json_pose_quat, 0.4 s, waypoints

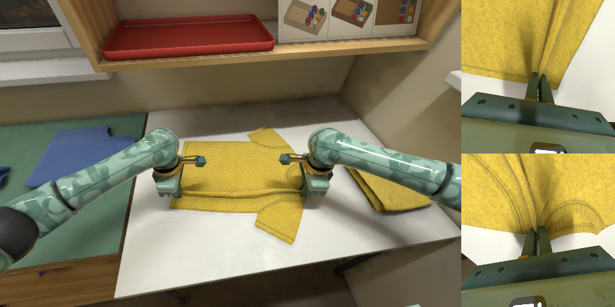R 447 -283 774, 1 0 -100, 98 -17 1, 7. L 499 102 774, 0 0 -100, -99 16 0, 4. Base. Head -9 49. Camera 164 -12 1317, 65 -10 -75, -15 -99 0
{"right": {"position": [0.447, -0.283, 0.774], "rotation": [0.004, 0.766, 0.643, 0.003], "gripper": 0.007}, "left": {"position": [0.499, 0.102, 0.774], "rotation": [0.001, -0.649, 0.761, 0.002], "gripper": 0.004}, "base": [0.000, 0.000, 0.000], "head": [-0.149, 0.852]}

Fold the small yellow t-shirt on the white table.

{"right": {"position": [0.445, -0.283, 0.789], "rotation": [0.003, 0.766, 0.643, -0.003], "gripper": 0.002}, "left": {"position": [0.497, 0.104, 0.788], "rotation": [0.001, -0.647, 0.762, 0.003], "gripper": 0.000}}
